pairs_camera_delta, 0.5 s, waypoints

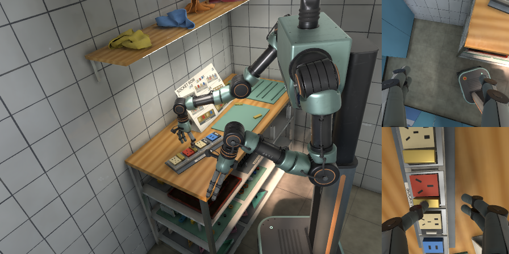R -16 88 1573, 16 83 54, -62 -34 70, 62, tips 0 -41 144, 12 39 147, -12 38 146. L 108 213 1082, -15 80 59, 47 -47 75, 126, tips 0 75 145, 12 -74 147, -12 -74 147. Base. Camera 1011, -15 -82 -56

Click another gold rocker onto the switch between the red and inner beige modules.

R: position x=+4 y=-2 z=-7 rotation rx=+1.3 ry=-0.3 rz=+0.7 grip=-1 thumb thumb_x=+0 thumb_y=+1 thumb_z=+2 index index_x=+0 index_y=+0 index_z=+0 middle middle_x=+0 middle_y=+0 middle_z=+0 | L: position x=-3 y=+1 z=+1 rotation rx=-0.1 ry=+0.1 rz=-0.1 | base forward=+0 left=+0 turn_left=+0.0
